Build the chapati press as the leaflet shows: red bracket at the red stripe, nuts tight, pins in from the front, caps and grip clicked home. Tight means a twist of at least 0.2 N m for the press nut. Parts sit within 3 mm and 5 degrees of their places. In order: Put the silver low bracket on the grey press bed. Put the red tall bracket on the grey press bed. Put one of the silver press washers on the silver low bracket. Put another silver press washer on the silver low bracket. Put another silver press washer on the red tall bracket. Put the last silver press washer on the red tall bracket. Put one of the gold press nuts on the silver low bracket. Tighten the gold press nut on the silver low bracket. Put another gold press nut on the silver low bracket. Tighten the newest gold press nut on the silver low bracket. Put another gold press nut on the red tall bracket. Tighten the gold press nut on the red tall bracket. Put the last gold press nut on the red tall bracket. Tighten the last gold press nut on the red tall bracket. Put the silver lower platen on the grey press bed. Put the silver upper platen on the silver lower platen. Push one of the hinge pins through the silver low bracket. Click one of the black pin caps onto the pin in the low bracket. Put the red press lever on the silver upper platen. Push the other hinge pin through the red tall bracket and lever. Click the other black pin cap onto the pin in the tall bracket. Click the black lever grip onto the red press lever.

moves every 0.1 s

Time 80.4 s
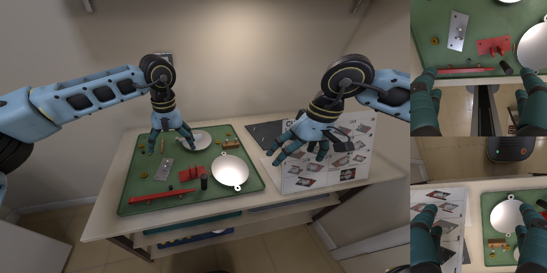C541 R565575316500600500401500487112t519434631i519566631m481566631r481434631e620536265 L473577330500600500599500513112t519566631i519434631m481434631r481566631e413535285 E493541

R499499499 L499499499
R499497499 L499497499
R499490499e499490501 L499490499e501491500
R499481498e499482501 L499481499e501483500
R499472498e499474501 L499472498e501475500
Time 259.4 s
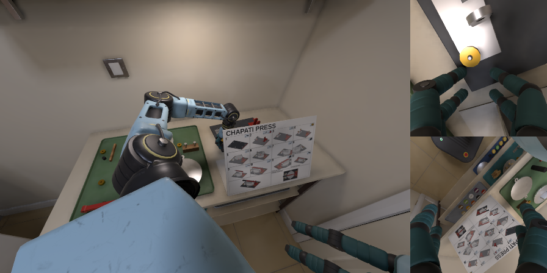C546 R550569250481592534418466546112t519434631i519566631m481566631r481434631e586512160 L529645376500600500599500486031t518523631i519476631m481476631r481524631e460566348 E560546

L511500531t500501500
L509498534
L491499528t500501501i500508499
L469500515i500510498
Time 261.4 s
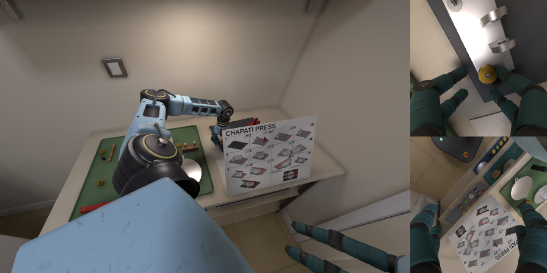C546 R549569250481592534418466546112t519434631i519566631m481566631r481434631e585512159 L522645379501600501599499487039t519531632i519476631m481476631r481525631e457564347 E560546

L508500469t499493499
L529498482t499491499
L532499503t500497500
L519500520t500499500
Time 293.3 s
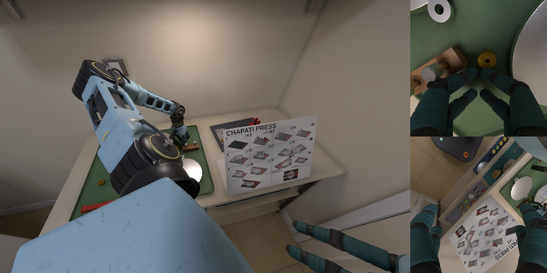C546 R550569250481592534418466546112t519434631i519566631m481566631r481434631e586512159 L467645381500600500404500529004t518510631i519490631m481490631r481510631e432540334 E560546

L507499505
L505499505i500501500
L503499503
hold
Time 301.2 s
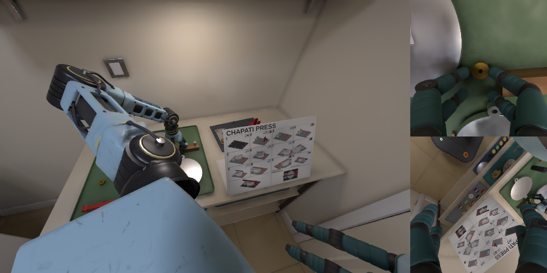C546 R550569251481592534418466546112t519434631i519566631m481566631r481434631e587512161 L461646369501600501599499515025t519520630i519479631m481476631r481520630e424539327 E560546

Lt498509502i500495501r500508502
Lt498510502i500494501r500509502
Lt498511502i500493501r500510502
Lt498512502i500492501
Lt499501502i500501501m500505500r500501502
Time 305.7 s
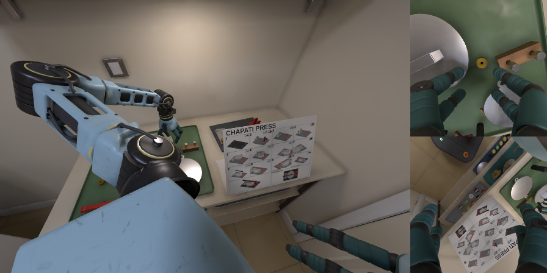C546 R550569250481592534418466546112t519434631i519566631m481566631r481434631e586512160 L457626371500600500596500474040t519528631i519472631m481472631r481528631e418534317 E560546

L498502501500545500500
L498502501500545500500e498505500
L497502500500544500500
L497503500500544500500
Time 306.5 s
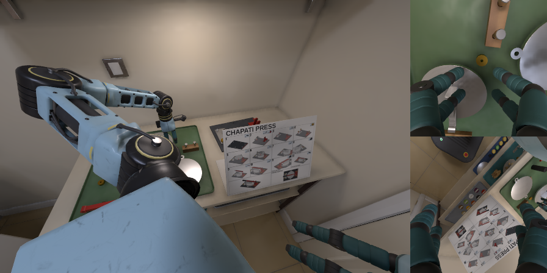C546 R550569250481592534418466546112t519434631i519566631m481566631r481434631e586512160 L456629372500600500527500404040t519528631i519472631m481472631r481528631e418536317 E560546

L497502500500545500500
L497502500500544500500
L498502500500534500500
L499501500500520500500
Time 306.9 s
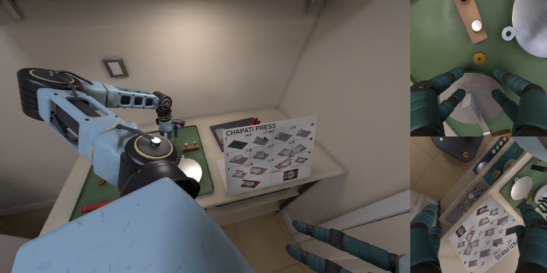C546 R550569250481592534418466546112t519434631i519566631m481566631r481434631e586512160 L455630372500600500478500402040t519528631i519472631m481472631r481528631e418537317 E560546

hold
L499499499
hold
hold
Lm500491501r500509501
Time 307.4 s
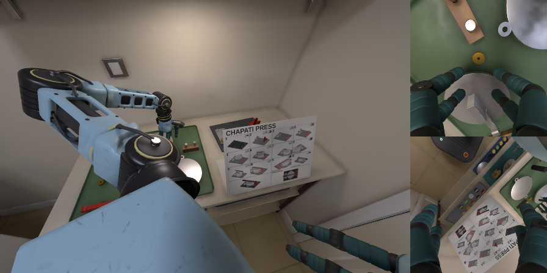C546 R550569250481592534418466546112t519434631i519566631m481566631r481434631e586512160 L455630373500600499471500404040t519528631i519472631m481472631r481528631e418537317 E560546

hold
Lm500491501r500509501
Lm500491500r500509500
Lm500491500r500509500
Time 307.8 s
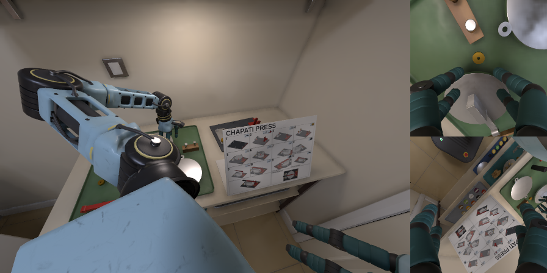C546 R550569250481592534418466546112t519434631i519566631m481566631r481434631e586512160 L455630373500600499471500404040t519528631i519472631m481463632r481537632e418537317 E560546

Lm500491500r500509500
Lm500491499r500509499
Lm500491499r500509499
Lm500491499r500509499
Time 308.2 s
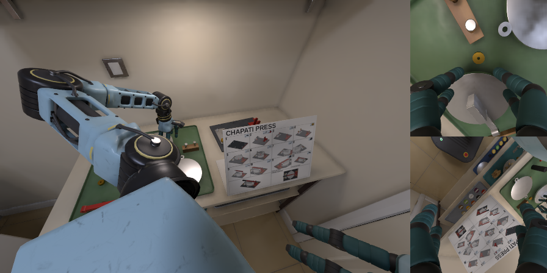C546 R550569250481592534418466546112t519434631i519566631m481566631r481434631e586512160 L455630373500600499471500404040t519528631i519472631m481452631r481548632e418537317 E560546

Lm500492499r500509499
Lm500494499r500507499
Lm500495499r500506499
Lm500496500r500505499
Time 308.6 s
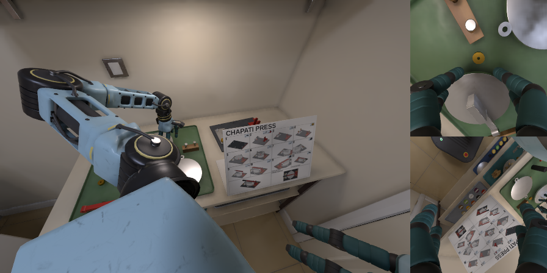C546 R550569250481592534418466546112t519434631i519566631m481566631r481434631e586512160 L455630373500600499471500404040t519528631i519472631m481445630r481556631e418537317 E560546

Lm500496500r500504499
L500507498m500497500r500504500
L501520498501500500500m500496500r500503500e503508508
L501531499r500503500e505511512
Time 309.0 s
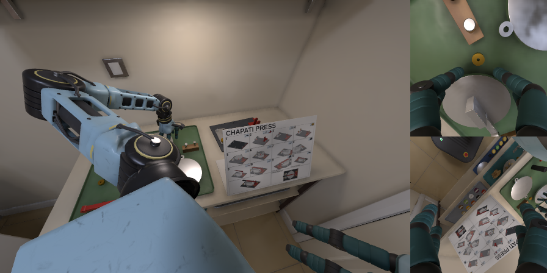C546 R550569250481592534418466546112t519434631i519566631m481566631r481434631e586512160 L455634373500600500471500404040t519528631i519472631m481439630r481561630e418538318 E560546

L501535499501501500500m500496500r500504500e506511513
L500528499m500496499r500504499
L499516498m500496499r500504499
Lm500496499r500504499
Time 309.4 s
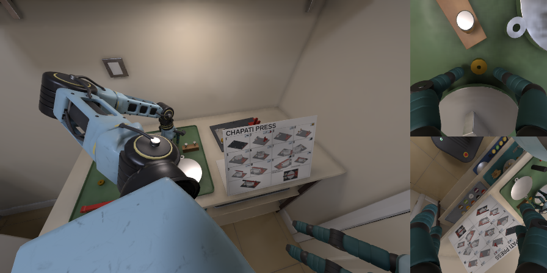C546 R550569250481592534418466546112t519434631i519566631m481566631r481434631e586512159 L455642372500600500471500404040t519528631i519472631m481435630r481566629e420541322 E560546

hold
Lm500497499r500503499
Lm500497499r500503499
L500500500m500497499r500503499
L500504500
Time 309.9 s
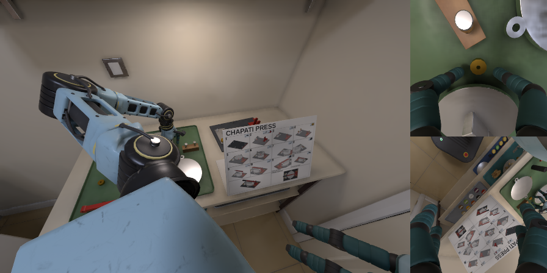C546 R550569250481592534418466546112t519434631i519566631m481566631r481434631e586512160 L455643372500600500471500404040t519528631i519472631m481431629r481570628e420541322 E560546

L500508500500499500500m500498500r500503500
L499511499m500498499r500503499
L499511499m500498499r500503499
L500511499m500497499r500504498
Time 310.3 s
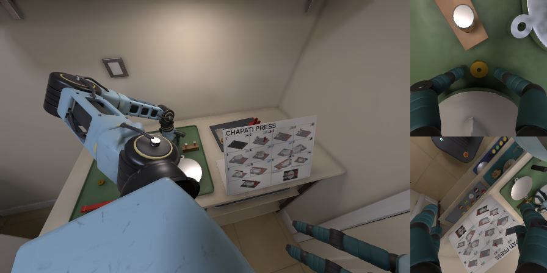C546 R550569250481592534418466546112t519434631i519566631m481566631r481434631e586512160 L455646373500600500471500404040t519528631i519472631m481429628r481573628e421542324 E560546

L500509499m500498500
L500506499r500503499
Lm500498499r500503499
Lm500497499
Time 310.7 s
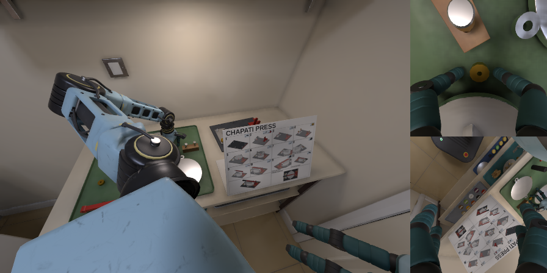C546 R550569250481592534418466546112t519434631i519566631m481566631r481434631e586512160 L455648373500600500472500404040t519528631i519472631m481426627r481578626e422543325 E560546

Lm500496498
hold
Lm500497499
Lt500493501i500503501m500498499
hold
Lt500494502i500504501
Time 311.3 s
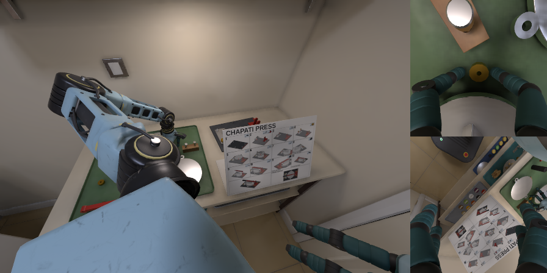C546 R550569250481592534418466546112t519434631i519566631m481566631r481434631e586512160 L455648373500600500471500404033t519523632i519474632m481422625r481578626e422543325 E560546

Lt500494501i500505501
Lt499493501i500505500
Lt499491500i500506500
Li500506500
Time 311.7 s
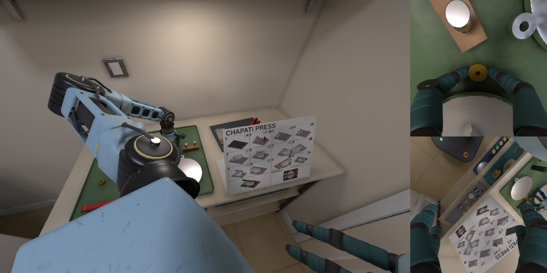C546 R550569250481592534418466546112t519434631i519566631m481566631r481434631e586512160 L455648373500600500471500404024t518519634i519479632m481422625r481578626e422543325 E560546

Li500506499
Li500507499
hold
hold
Li500505499
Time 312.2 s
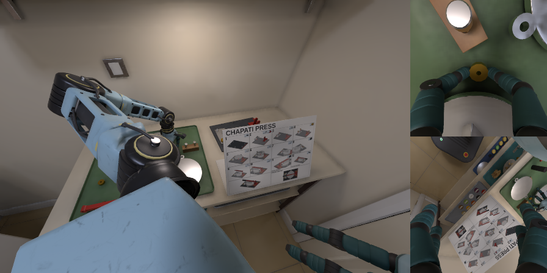C546 R550569250481592534418466546112t519434631i519566631m481566631r481434631e586512160 L455648373500600500471500404022t518519634i519481633m481422625r481578626e422543325 E560546

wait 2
L500500500
hold
L500499500
L500498500t500495499
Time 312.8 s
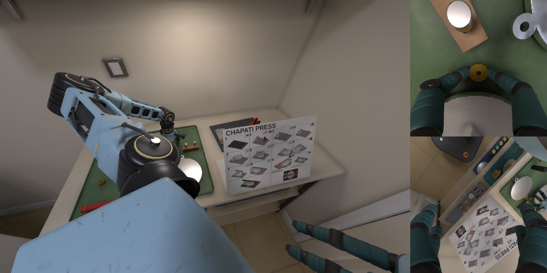C546 R550569250481592534418466546112t519434631i519566631m481566631r481434631e586512160 L455648373500600500471500404022t518519634i519481633m481422625r481578626e422543325 E560546

L500496500
L499493499i500506498
L499489499t500495499
L500485498t500494499
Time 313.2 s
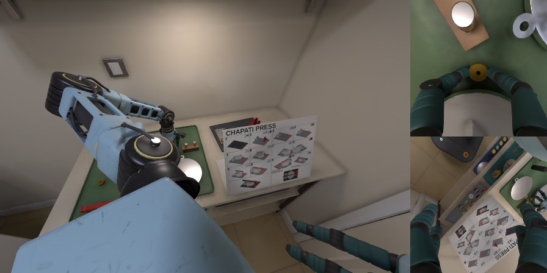C546 R550569250481592534418466546112t519434631i519566631m481566631r481434631e586512159 L455646373500600500471500404022t518518634i519480633m481422625r481578626e421542324 E560546

L500479499
L500471499t499494499e492494487
L500472499
L500480499
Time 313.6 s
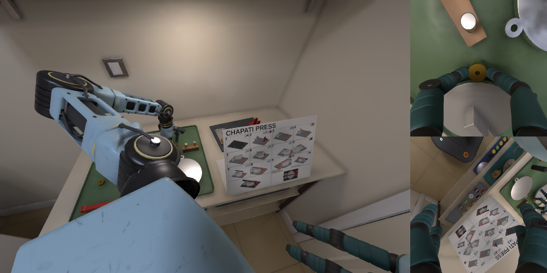C546 R550569250481592534418466546112t519434631i519566631m481566631r481434631e586512160 L455638373500600500471500404021t517517635i519480633m481422625r481578626e419540320 E560546

hold
L500497499
hold
hold
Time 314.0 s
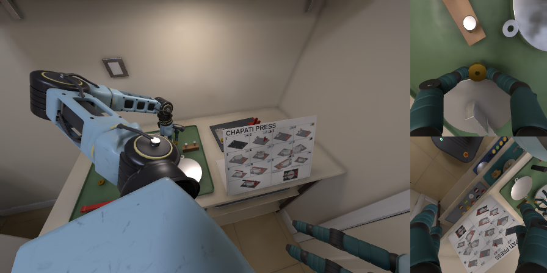C546 R550569250481592534418466546112t519434631i519566631m481566631r481434631e586512160 L455636373500600500472500404021t517517635i519479633m481422625r481578626e419539319 E560546

Lm500505503r500496502
Lm500507504
Lm500509505r500493504
Lm500509504r500491504
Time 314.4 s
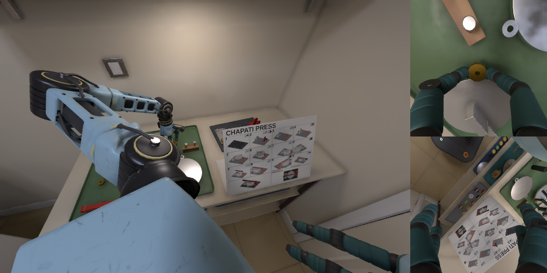C546 R550569250481592534418466546112t519434631i519566631m481566631r481434631e586512160 L455636373500600500471500404021t517517635i519479633m481427628r481574627e419539319 E560546

Lm500509504r500491504
Lm500509504r500491504
Lm500509503r500491503
Lm500509503r500491503
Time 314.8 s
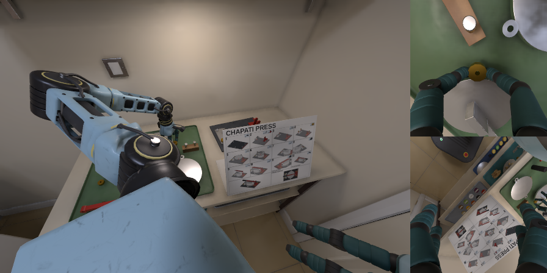C546 R550569250481592534418466546112t519434631i519566631m481566631r481434631e586512160 L455636373500600500471500404021t517517635i519479633m481437633r481564632e419539319 E560546

Lm500510503r500491503
Lm500509503r500490503
hold
hold
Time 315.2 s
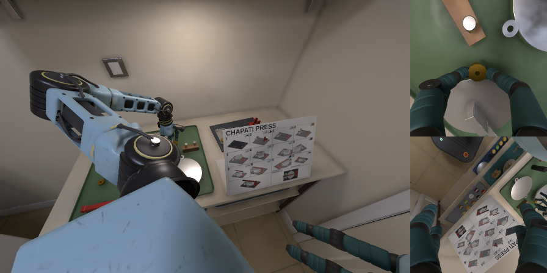C546 R550569250481592534418466546112t519434631i519566631m481566631r481434631e586512160 L455636373500600500471500404021t517517635i519479633m481447636r481554635e419539319 E560546

L500485499
L500472499
L499473499
L499483498
